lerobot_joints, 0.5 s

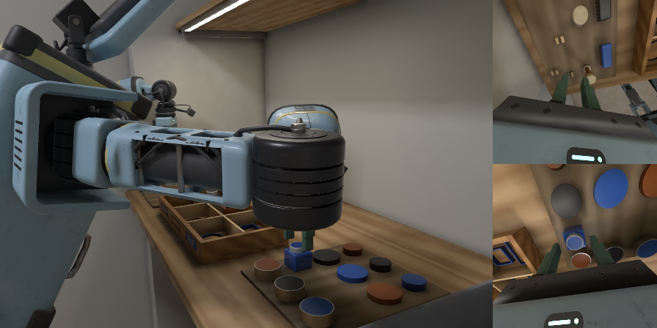R joints 112 73 -80 124 89 -92 63, 415 -345 68, 0 0 -100, -22 -97 0, 56. L joints 139 63 -99 105 -80 95 2, 491 354 154, 0 0 -100, -64 -77 0, 24. Torso joints 348. Base. Camera -85 -843 358, 59 78 -19, 79 -61 -4
{"right_j1.pos": 111.9, "right_j2.pos": 73.4, "right_j3.pos": -80.2, "right_j4.pos": 124.1, "right_j5.pos": 88.6, "right_j6.pos": -92.3, "right_j7.pos": 63.4, "right_grip.pos": 51, "left_j1.pos": 139.2, "left_j2.pos": 63.0, "left_j3.pos": -98.6, "left_j4.pos": 105.1, "left_j5.pos": -80.2, "left_j6.pos": 95.4, "left_j7.pos": 2.4, "left_grip.pos": 22, "t1.pos": 348.3, "forward.pos": 0.0, "left.pos": 0.0, "turn_left.pos": 0.0}

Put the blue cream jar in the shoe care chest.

{"right_j1.pos": 107.8, "right_j2.pos": 73.1, "right_j3.pos": -81.9, "right_j4.pos": 123.6, "right_j5.pos": 84.3, "right_j6.pos": -88.1, "right_j7.pos": 63.3, "right_grip.pos": 51, "left_j1.pos": 139.2, "left_j2.pos": 63.0, "left_j3.pos": -98.6, "left_j4.pos": 105.1, "left_j5.pos": -80.2, "left_j6.pos": 95.4, "left_j7.pos": 2.4, "left_grip.pos": 22, "t1.pos": 348.3, "forward.pos": 0.0, "left.pos": -0.1, "turn_left.pos": 0.0}
